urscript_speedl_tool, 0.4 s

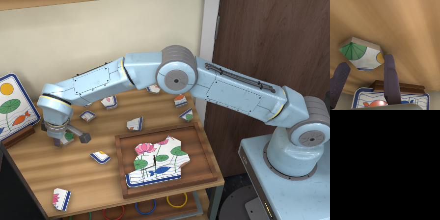R -336 773 601, -24 97 4, -14 0 -99, 54. Base. Camera 1648, 0 73 69, 100 1 0

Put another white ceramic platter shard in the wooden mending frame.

speedl(in_tool([0.002, 0.000, 0.006, 0.00, 0.00, 0.00]), a=5)
rq_move(102)
set_base([0.000, 0.000, 0.000])
